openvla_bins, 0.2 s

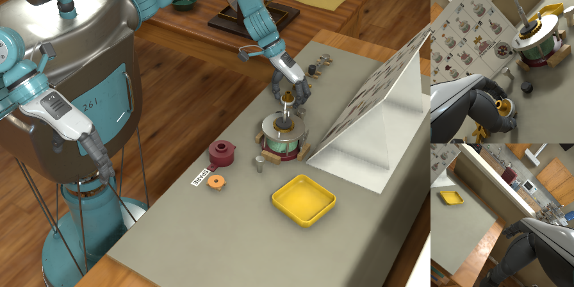R -228 28 902, 3 73 68, 83 36 -42, 96, tips 15 -12 123, 21 106 124, 4 106 125. L 201 -123 1464, 3 73 69, -83 -36 42, 44, tips 15 -16 125, 24 -75 126, 7 -75 125. Base. Camera 944, -3 -73 -68

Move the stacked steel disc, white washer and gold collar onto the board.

128 128 128 128 128 128 255 128 128 128 128 128 128 128 128 128 128 120 120 128 128 128 143 128 132 128 128 123 128 128 124 128 128 128 128
